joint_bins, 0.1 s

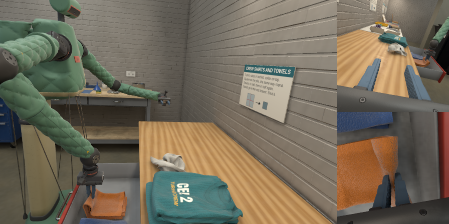R joints 27 84 -89 113 49 -40 -41, 337 -571 730, 0 0 -100, -100 0 0, 9. L joints 35 47 -47 84 145 -63 -94, 790 224 1029, 3 -100 -7, -100 -3 0, 45. Torso joints 872. Base. Camera 542 -1461 1387, 16 96 -24, 99 -14 7

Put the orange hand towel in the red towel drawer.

126 126 127 126 126 130 130 10 128 128 128 128 128 128 128 105 128 128 128 128
